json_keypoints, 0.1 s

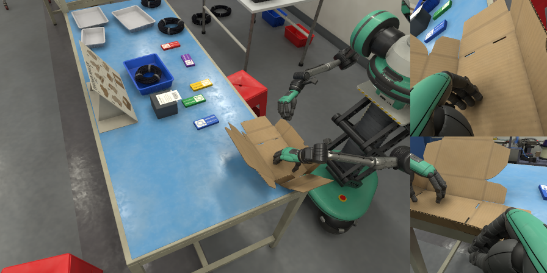R 408 -170 794, 14 62 -77, 98 3 20, 0, tips 14 43 124, 21 52 126, 4 54 125, -12 51 122, -28 53 109. L 564 53 767, 1 0 -100, -34 94 0, 58, tips 15 -9 124, 21 -83 125, 4 -83 125, -12 -84 122, -28 -86 109. Base. Camera 1191 567 1794, -26 -59 -76, -92 39 1
{"right": {"points": [390.3, -243.8, 886.3, 397.8, -170.0, 791.5, 417.4, -169.5, 795.6], "thumb": [14.4, 43.2, 124.2], "index": [21.4, 52.5, 125.7], "middle": [4.1, 53.7, 125.3], "ring": [-12.2, 51.0, 121.6], "little": [-27.8, 52.7, 108.9]}, "left": {"points": [562.4, 52.6, 887.1, 550.3, 89.3, 767.0, 577.0, 15.8, 767.3], "thumb": [15.4, -9.4, 124.4], "index": [21.1, -82.8, 125.2], "middle": [3.8, -82.6, 125.0], "ring": [-12.2, -83.8, 121.7], "little": [-27.5, -85.8, 109.5]}, "base": [0.0, 0.0, 0.000]}

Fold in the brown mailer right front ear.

{"right": {"points": [392.5, -243.0, 884.9, 400.2, -169.3, 790.0, 419.8, -168.8, 794.1], "thumb": [15.0, 47.1, 123.1], "index": [20.9, 48.3, 124.2], "middle": [4.1, 53.8, 124.5], "little": [-27.7, 52.7, 108.9]}, "left": {"points": [561.4, 54.6, 874.9, 549.1, 89.6, 754.5, 575.1, 17.8, 755.2], "thumb": [14.4, -12.1, 124.8], "index": [21.0, -82.3, 125.3], "middle": [4.8, -83.6, 126.0], "ring": [-12.2, -83.9, 121.7]}, "base": [-0.2, 0.0, 0.000]}
